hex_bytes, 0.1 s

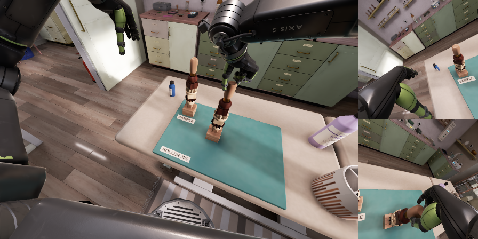R 186 283 390, 0 100 -1, 88 0 48, 24, tips 15 19 124, 15 74 125, 6 44 69, -10 40 61, -22 40 55. L -164 173 466, 0 100 0, -16 0 -99, 96, tips 15 12 123, 21 -106 124, 4 -106 125, -13 -107 122, -28 -104 102. Camera 630, 0 77 63, 100 0 0

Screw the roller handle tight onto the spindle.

8028078007FE7FE57ABDE8008008008008008008008008008017FD80D800800800800800800800800800000800800800800800800800800800800800800800800800
